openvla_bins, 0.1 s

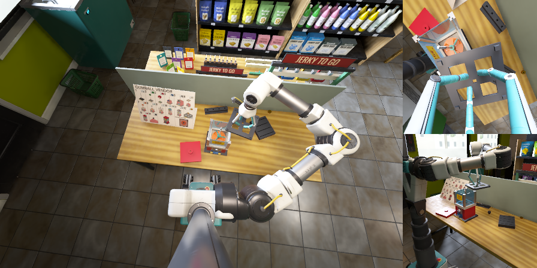R 225 -59 868, 3 35 93, 93 -35 10, 28, tips 0 -8 198, 23 13 199, -23 13 199. Base. Camera 1122, -1 -36 -93

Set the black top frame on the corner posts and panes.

110 131 125 128 125 120 20 128 128 128 128 128 128 128 128 128 128 128 128
